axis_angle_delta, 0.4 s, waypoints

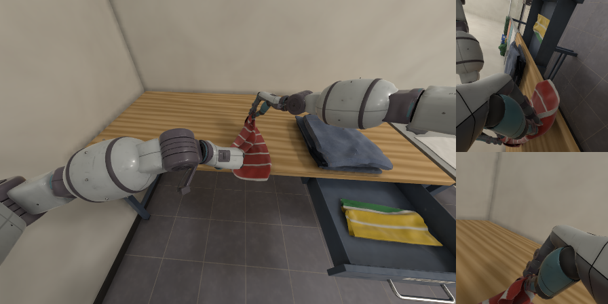R 948 -61 913, 21 49 -84, 84 35 42, 0, tips 20 44 154, 31 61 154, 6 63 155. L 617 40 899, 65 7 -75, -10 100 0, 0, tips 19 -52 154, 29 -65 155, 5 -64 155. Base. Head 5 45. Camera 235 8 1329, 70 6 -71, 9 -100 0

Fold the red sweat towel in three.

right position: -0.1 0.2 -0.5; rotation: 0.67 -0.46 0.58 0.4; thumb: 0.5 3.4 -1.4; index: -0.3 -2.0 -0.9; middle: 0.1 -1.2 -0.6
left position: 0.1 0.7 -0.5; rotation: 0.11 -0.99 0.01 0.5; thumb: 0.6 -3.2 -1.4; index: -0.1 2.2 -1.0; middle: 0.1 1.0 -0.6
base: 0.0 0.0 0.0
